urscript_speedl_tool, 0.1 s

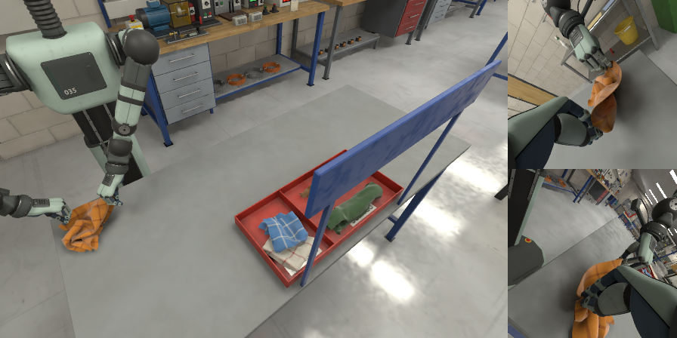R -626 705 468, -1 100 0, 83 1 55, 0, tips 11 34 104, 18 43 106, 2 41 106, -11 38 102. L -474 693 526, 0 100 -1, 44 1 90, 0, tips 11 -37 104, 18 -39 104, 3 -37 105, -11 -38 102. Base. Camera 770, -1 72 69, 100 1 0

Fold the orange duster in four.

speedl(in_tool([-0.011, 0.021, -0.052, 0.03, -0.01, 0.09]), a=5) # right
rq_move(255) # right
set_thumb([0.000, 0.000, 0.000]) # right
set_index([0.000, 0.000, 0.000]) # right
set_middle([0.000, 0.000, 0.000]) # right
set_ring([0.000, 0.000, 0.000]) # right
speedl(in_tool([-0.012, 0.033, -0.057, -0.03, 0.01, 0.16]), a=5) # left
rq_move(255) # left
set_thumb([0.000, 0.000, 0.000]) # left
set_index([0.000, 0.000, 0.000]) # left
set_middle([0.000, 0.000, 0.000]) # left
set_ring([0.000, 0.000, 0.000]) # left
set_base([0.000, 0.000, 0.00])
